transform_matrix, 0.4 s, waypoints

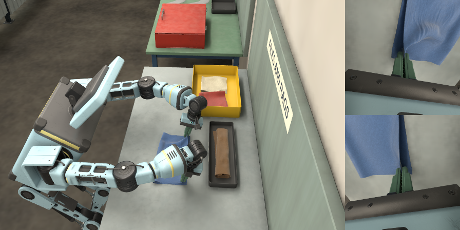R 632 -145 26, -27 3 -96, 96 4 -27, 2. L 626 150 22, -27 -7 -96, -96 -2 28, 2. Base. Camera 706 -1137 1276, -9 75 -65, 100 9 -3
right matrix: -0.029 0.961 -0.274 0.632 0.999 0.039 0.032 -0.145 0.041 -0.272 -0.961 0.026; gripper: 0.002
left matrix: 0.036 -0.961 -0.274 0.626 -0.998 -0.018 -0.067 0.150 0.059 0.276 -0.959 0.022; gripper: 0.002
base: 0.000 0.000 0.000

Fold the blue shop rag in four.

right matrix: -0.030 0.972 -0.234 0.640 0.999 0.040 0.036 -0.145 0.044 -0.232 -0.972 0.025; gripper: 0.017
left matrix: 0.033 -0.972 -0.233 0.625 -0.998 -0.020 -0.059 0.151 0.052 0.235 -0.971 0.022; gripper: 0.017
